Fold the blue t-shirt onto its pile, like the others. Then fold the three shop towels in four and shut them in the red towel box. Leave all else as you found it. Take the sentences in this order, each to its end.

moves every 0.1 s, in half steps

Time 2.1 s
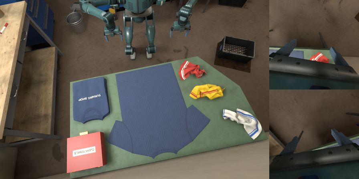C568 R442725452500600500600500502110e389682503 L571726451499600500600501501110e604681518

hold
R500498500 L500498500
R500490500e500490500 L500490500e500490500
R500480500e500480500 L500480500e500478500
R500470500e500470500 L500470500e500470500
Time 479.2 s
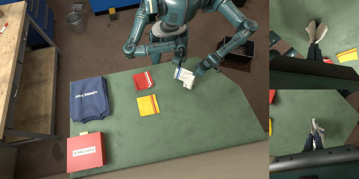C568 R562724381516598490557500582009e479678386 L587726363484598511443500418002e652669406

hold
hold
hold
hold
hold
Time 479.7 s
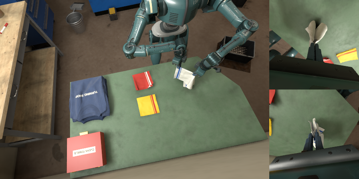C568 R562724381516598490557500582009e479678386 L587726363484598511443500418002e652669406

hold
hold
R518494514 L518494514
R539488527 L539488527e542488521
R559484541 L559484541e559486533
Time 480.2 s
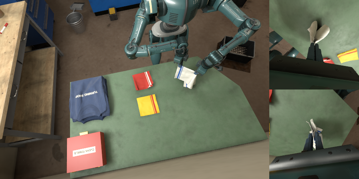C568 R566723383516598490557500582009e483678384 L591724366484598510443500418002e657668408

R571482548 L569484550e569492544
R567484549 L565486549e567492549
R557490543 L555490541
R545492531 L545492531
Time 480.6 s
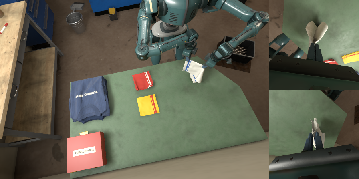C568 R580720393515598489557500582009e500677381 L605721376484598510443499418002e671667418

R535494523 L535494523
R522498516 L522498516
R512502508502500498500 L510504508
R500516500 L498518498504502498500
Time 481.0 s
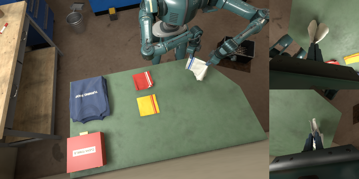C568 R586720397515598489557500582009e506677380 L610721379484598511443500418002e676667422

R488534492504500496500 L488534490506502496500
R476550483506502496500 L476548483504502496500
R469560477506502496500 L469556477504502496500
R469556477504502496500 L467554475504502498500
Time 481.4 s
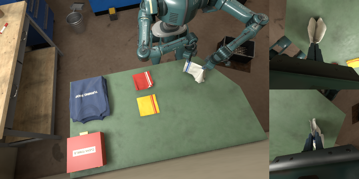C568 R581730394518598493558495581009e498684382 L606731376487598515442505419002e669671417

R469546475504500496500 L467546473504500498500
R467540473504500498500e454510511 L467540471504500496500e453512469
R463538469504500498500 L467538469504500496500
R463538467504500498500 L465534467504500498500
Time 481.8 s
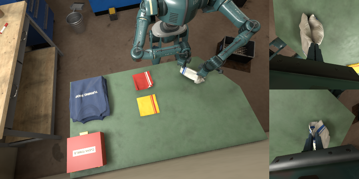C568 R574739388521598496558491581009e488687385 L599740370490598519442509419002e659675410

R463538467504500498500 L465536469504500498500
R463536467504500498500 L465536469502500496500
R465536469504500496500 L465536469502500496500
R465538469504500496500 L465536467504500498500
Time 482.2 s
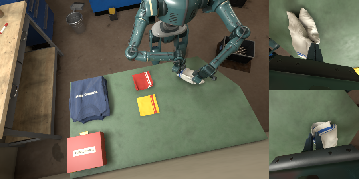C568 R567747381523597500558487581009e479690389 L591748363492597522442513420002e646680404

R465538469504500498500 L467536467504500498500
R465536469 L465536467502500498500
R463534469502500498500 L465534467502500498500
R461532467502500498500 L463530465
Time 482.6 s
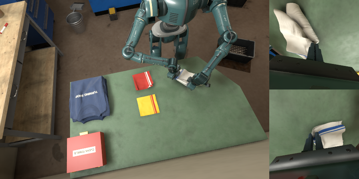C568 R560754375524597502557484580009e473692392 L584755357493597525442516420002e629684402

R463530465 L463528463500498498500
R471522471 L471522469
R480512480 L480514480
R490506492 L492506490
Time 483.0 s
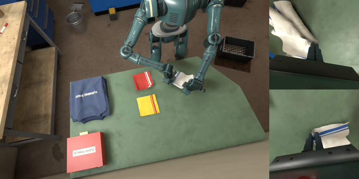C568 R553760368526597503557483580009e470693394 L577761350494597525443518420002e608687403

R496502498
L502500498
hold
hold
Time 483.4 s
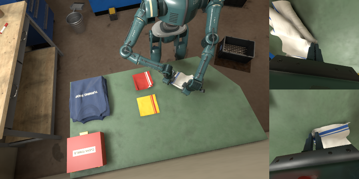C568 R552760367525597502557483580009e470693394 L577761349494597525443517420002e606687403

R500500498 L498500498500500500510
R498500494500500502507 L496500494498500502514
R496500490498500502500 L492500492
R496500490496500502512 L494500492496500502513e480500502
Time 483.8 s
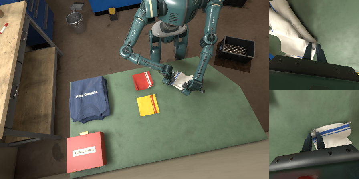C568 R552760366524597502557484580016e471692394 L576761348493597524443516420016e601686404

R494498492496500502500 L492500494496502502500e508498500
R496498494496500502513 L498500492496500502513
R496498496496500504500 L498498492496500504500
R494496496496500504504 L498494494496500504504
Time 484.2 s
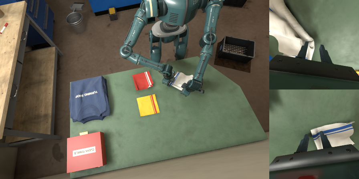C568 R551760365522597499558488581038e470692394 L575761347491597521442512420038e604686403

R496482498492500504500 L502482496492500504500
R496464500490500506500e494476494 L502466496490500506500
R496446504488500508500 L506448498488500508500
R496436506490498508500 L510436500488498508500
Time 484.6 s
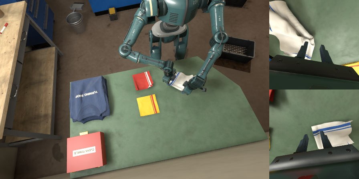C568 R550754365519598493558495581040e469688393 L575756346488598515442505419040e620682401

R500442512496496506500 L516442508492494504500
R504454520500492506500 L518454514496492498497
R507460526502490506500 L524462521498492496497
R511462532502490504497 L531464531500490496500
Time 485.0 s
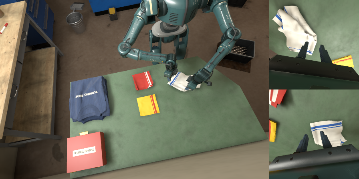C568 R550743368514599491554500584040e469683391 L579744348486599508445499416037e634677401

R517466538504490504500 L539466541500490496500
R521470544504490504500 L543470547498490496500e568474516
R523476549502490504500 L547476555498490496500e577474526
R525482551502490504500e526490485 L549482559498492496500
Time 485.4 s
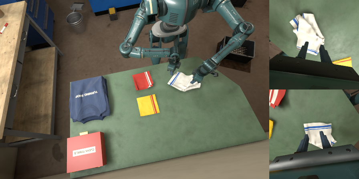C568 R554735378511599494547500588037e473681389 L589736358489599505453499412037e650671405

R521488544502492504500 L541490551500494496500
R515494530502496502500 L531496535500494498500
R508498516502498500500 L514500520
hold
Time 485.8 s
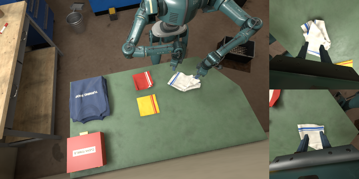C568 R557733385510599495543500590037e477680387 L595734367490599504457499410037e660670410

R500500500 L500500500
hold
hold
hold
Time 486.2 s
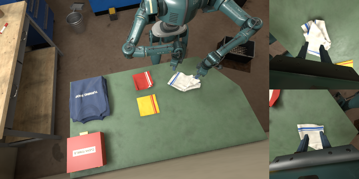C568 R557733385510599496543500590037e477680387 L595734367490599504457499410037e660670410

R500502500500506500500 L502500502500496498500
R502502500502516502500 L506498506500492498500
R504504502502524502500 L512496510500488496500
R506504504504532502497 L518496514500482496500
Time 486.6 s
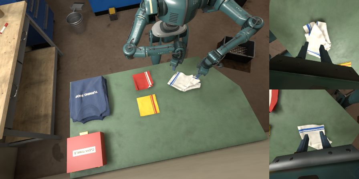C568 R558734386508600496555499583037e478681387 L597734368492600504464500407037e661669410

R504506504504536502500 L518496516500480496500
R504506502504536502500 L518496516498480496500
R506506502504536502500 L516496516498480496500
R506508504504536502500 L516496516500480496500
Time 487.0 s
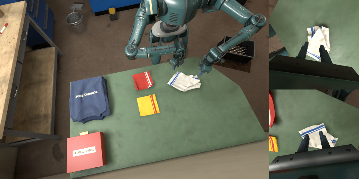C568 R559735386506600497574498567034e481683386 L601733371494600502477500403037e665668413

R506508504502536504500 L518496514500482496500
R506508504502536504500 L518496514500482496500
R508510504504536502500e512502496 L516496516500480496500
R506510504504536502500e510504498 L516498518500480496500
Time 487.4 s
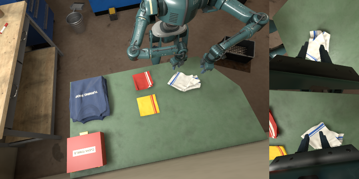C568 R560737387502600498591499541034e484684385 L605732375497600501493500400037e668667415

R506510502504536502500 L518498518500480496500
R506510504504536502500 L518498516500480496500
R508510504502536502500 L516500516500480498500
R508512504502536500497 L516500518500478498500
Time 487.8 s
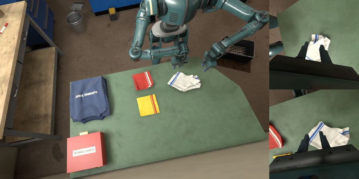C568 R562739388500600500599500514034e487687385 L609732379499600500509500400037e671667418

R508512504502536500500 L516500518500476498500
R508514504500536500500 L516500518500474500500
R508514504500536500500 L516500518500474500500
R510514504500534500500 L516500518500474500500
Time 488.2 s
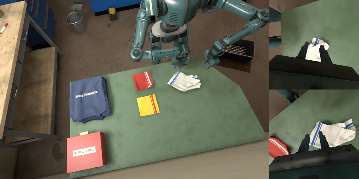C568 R564742388500600500599500486031e488690386 L613732383500600500529500404037e675667422

R510516504500536500500 L516500518500474500500e514496516
R508518502500536500500 L514500518500474500500e514494516
R508518502500536500500 L514500518500474500500e516496518
R510520504500536500500e510512502 L516500518500474500500
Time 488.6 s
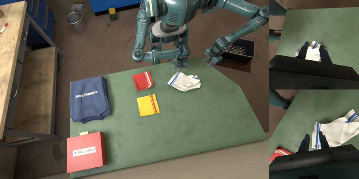C568 R566746389500600500593500463031e490694387 L616732386500600500545500411037e679666426

R510520504500536500500 L516500518500474500500
R510518504500534500500 L514500518500474500500
R508516504500526500500 L512500514500480500500
R504512502500518500500 L508500510500486500500
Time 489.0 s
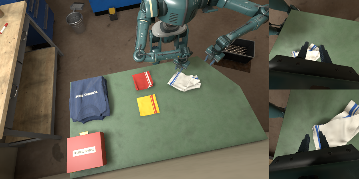C568 R568750390500600500581500441031e493697388 L619732390500600500561500421037e682666429

R502506502500510500500 L504500504
L500500502500498500500
L500500500
hold
hold
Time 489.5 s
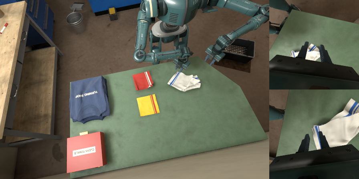C568 R568751390500600500578500438031e493698388 L619732390500600500563500423037e682666430

R500506500
R500516500
R500526502
R500532502
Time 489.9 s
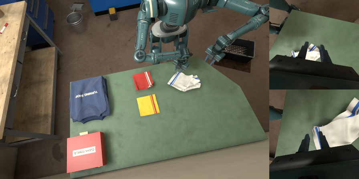C568 R568755390500600500578500438031e493700389 L619732390500600500563500423037e682666430

R500536502
R500536502
R500528502
R500520502
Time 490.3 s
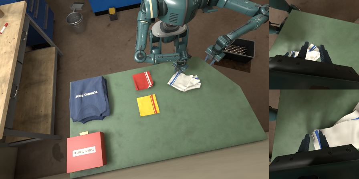C568 R568762391500600500578500438031e493703391 L619732390500600500563500423037e682666430

R500510500
hold
hold
R502498498500500500495
R504498498500500500491
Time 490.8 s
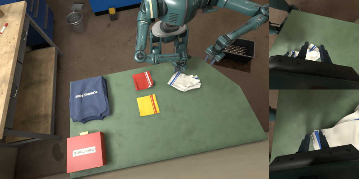C568 R568762391500600500578500438031e493703391 L619732390500600500563500423037e682666430

R504500498
R504500498500500500496
R504500498
R504500496500500500494
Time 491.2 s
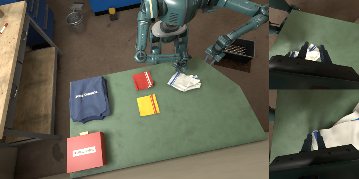C568 R569762390500600500578500438018e494703391 L619732390500600500563500423037e682666430

hold
R504500498500500500494
R506500496500500500494
R506500494
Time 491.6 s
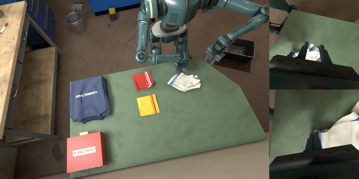C568 R570762389500600500578500438002e495703390 L619732390500600500563500423037e682666430

R504500496500500500495
hold
hold
hold
hold
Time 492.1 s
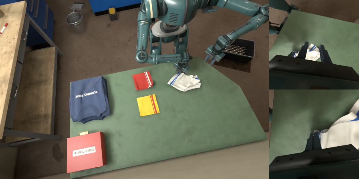C568 R571762389500600500578500438001e496703390 L619732390500600500563500423037e682666430

R498494498e498490496
R496486496
R494478494
R494472494
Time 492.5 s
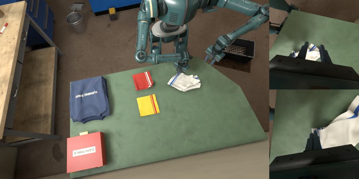C568 R570759388500600500578500438001e495701389 L619732390500600500563500423037e682666430

R494468492
R492470492
R494476494
R496484496
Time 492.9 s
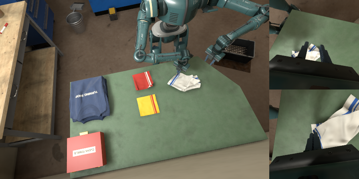C568 R568753386500600500578500438001e493698388 L619732390500600500563500423037e682666430

hold
hold
R500500500
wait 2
R500500500500498500500 L498502496500494500500
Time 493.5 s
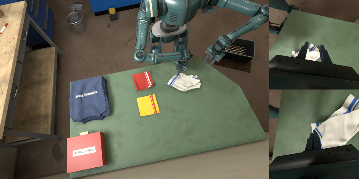C568 R568752386500600500578500438001e493698388 L619732390500600500564500423037e682666430

R498500500500496500500 L496504492500486500500
R498498498500494500500 L494506486500476500500
R498498498500492500500 L492508482500468500500
R498498498500490500500 L490512482500466500500
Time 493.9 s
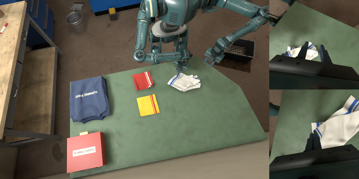C568 R568752386500600500581500442001e493698388 L618733387500600500578500437037e680667428

R498498498500490500500 L490514484500466500497
R498498496500490500500 L488516484500466500497
R498498496500490500500 L488516482500466500500
R496498496500490500500 L486518484500466500500
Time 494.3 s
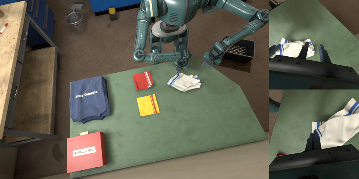C568 R567751385500600500586500448001e492697388 L615737384500600500591500459034e677670424

R496498496500488500500 L486520484498466500500e488506486
R498498496500486500500 L484520486498466500500e482506482
R498498494500484500500 L484522486500466500500e484510484
R496498494500484500500 L482526486500466500500
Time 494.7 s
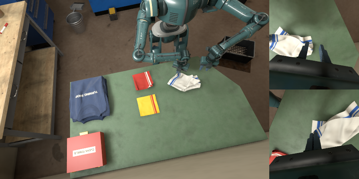C568 R566751384500600500591500458001e491696387 L612742380500600500599500485034e674671421

R496498494500482500500 L482530486500466500497
R496498494500482500500 L480530486500466500500
R496498492500484500500 L480532488500468500500
R496498494500486500500 L484526490498474500500
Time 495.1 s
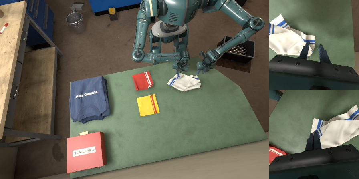C568 R566751383500600500595500469001e491694387 L608748378500600500600500508031e669676417

R498500496500490500500 L490518494498482500500
L494510498500490500500
R500500500500498500500 L498504500
hold
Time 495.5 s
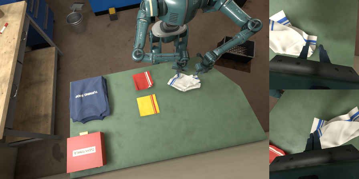C568 R565751382500600500596500473001e490694387 L606751377500600500599499517031e667678416

hold
hold
L500508500
L498518502
L496530504
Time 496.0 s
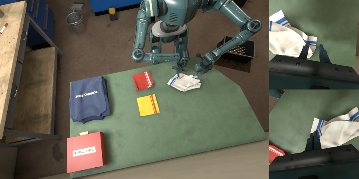C568 R565751382500600500596500473001e490694387 L606753378500600500599499516031e667679416

L496536504
L498534502
L498528500
L498526500
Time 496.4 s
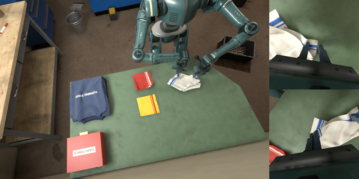C568 R565751382500600500596500473001e490694387 L605760378501600500599499516031e666683416

L498524500e496506498
L500520500e498502498
Re500492496 L500516500
L500512500
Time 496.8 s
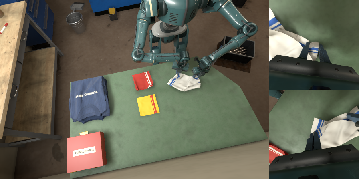C568 R565750382500600500596500473001e490694387 L605765378501600500599499516031e665684416

hold
L502504500
hold
L502504500500500500500
hold
L500504500500500500494
hold
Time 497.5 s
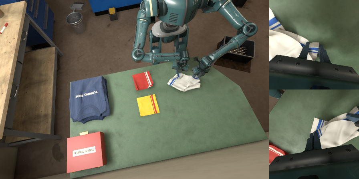C568 R565751382500600500596500473001e490693387 L605765378500600500599500516031e665685416

L498504500500500500490
hold
L498504500500500500495
hold
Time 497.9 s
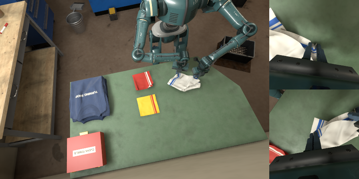C568 R565751382500600500596500473001e490693387 L605765378500600500599501516016e665685416

L498504500500500498496
L496504500
L496504500500500500494
L494504500500500500494
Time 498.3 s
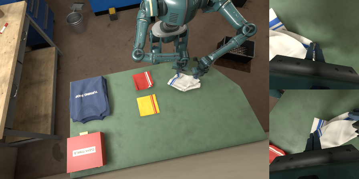C568 R565751382500600500596500473001e490693387 L604765378500600499599500516008e664685415

L496504500
L496504500502500500495
hold
hold
